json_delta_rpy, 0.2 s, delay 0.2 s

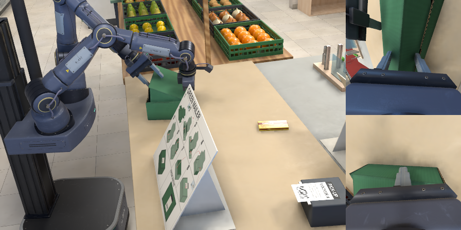R 626 -43 63, 1 26 -97, -3 -97 -26, 0. L 477 13 120, 61 -2 -79, -79 3 -62, 60. Base. Camera 689 -1698 859, -8 88 -47, 100 4 -9

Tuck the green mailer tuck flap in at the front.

{"left": {"position": {"x": -2.5, "y": 0.3, "z": -2.9}, "rotation": {"roll": 0.0, "pitch": 3.7, "yaw": -0.7}, "grip": 0.54}}
